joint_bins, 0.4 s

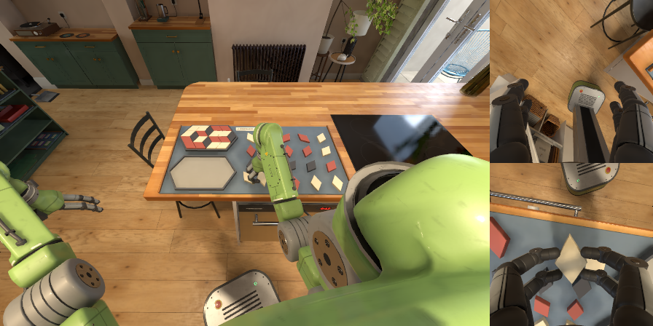R joints 11 -27 78 62 120 148 33, 445 -271 60, 0 0 -100, 25 97 0, 27, tips 19 -22 131, 18 20 131, -18 20 131, -18 -22 131. L joints 23 0 85 29 64 -153 148, 508 381 153, 0 0 -100, 29 -96 0, 126, tips 18 74 147, 18 -74 147, -18 -74 147, -18 74 147. Torso joints 801. Base. Head -25 53. Camera 101 -31 710, 55 -25 -80, -42 -91 0

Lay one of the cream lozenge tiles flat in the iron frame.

105 147 107 136 116 142 199 23 128 128 128 128 128 128 128 128 128 128 128 128 128 128 128 128 128 128 128 255 128 128 128 128 128 128 128 128 128 128 128 128 128 128 128 128 128 128
